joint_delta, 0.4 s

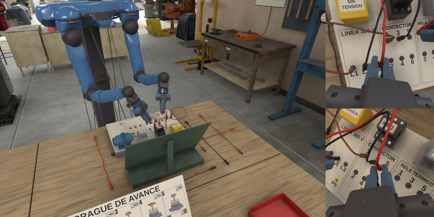R joints -16 2 109 10 -83 0, 512 -47 114, 39 30 -87, 34 -92 -16, 11. L joints -9 7 106 16 -95 -28, 514 81 120, 25 -33 -91, -67 -73 8, 11. Torso joints 786. Base. Camera 1334 -754 846, -60 61 -51, 72 69 -2

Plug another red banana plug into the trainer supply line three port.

R448425526403653497489 L518401544531672440490
